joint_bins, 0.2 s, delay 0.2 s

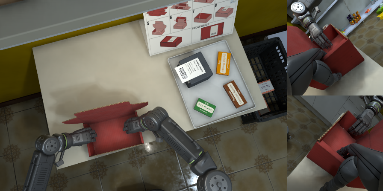R joints 77 22 -82 56 105 -69 -62, 609 -91 21, 0 -12 -99, 2 99 -12, 81, tips 13 -10 103, 18 89 104, 3 89 105, -11 90 103, -23 86 87. L joints 67 29 -65 57 107 -71 -70, 607 121 23, 1 -14 -99, -6 99 -14, 7, tips 13 -30 103, 18 -49 104, 3 -50 103, -11 -53 101, -23 -54 92. Torso joints 600. Base. Camera 538 -102 1052, 20 -4 -98, -21 -98 0

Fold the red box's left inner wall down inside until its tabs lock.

128 128 128 128 128 128 128 253 128 128 128 128 128 128 128 128 128 128 128 128 128 128 128 123 130 136 127 137 129 119 2 128 127 128 128 129 127 128 129 128 128 129 128 128 129 128 128 128 128 128
